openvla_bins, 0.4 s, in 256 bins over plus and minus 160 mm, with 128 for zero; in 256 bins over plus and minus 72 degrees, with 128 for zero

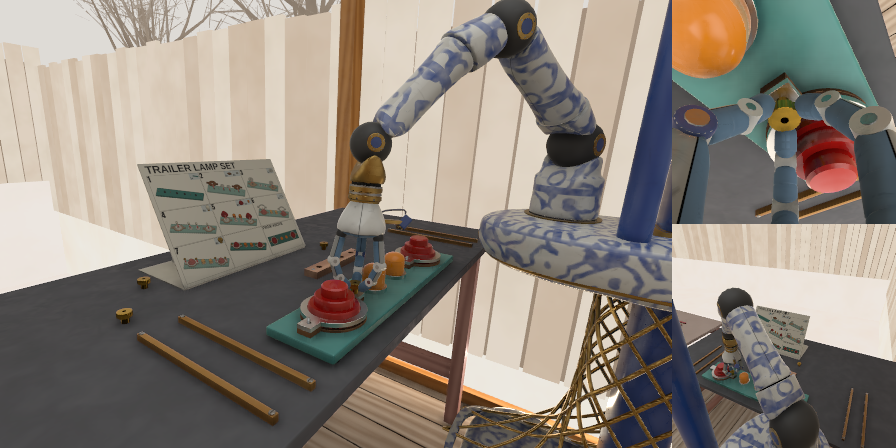R 36 106 665, -10 98 14, -16 12 -98, 18, tips 0 -16 146, 15 9 147, -15 10 147. Base. Camera 319, 3 -97 -23

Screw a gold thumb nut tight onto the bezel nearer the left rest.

129 129 129 119 217 141 6 128 128 128 128 128 128 128 128 128 128 128 128
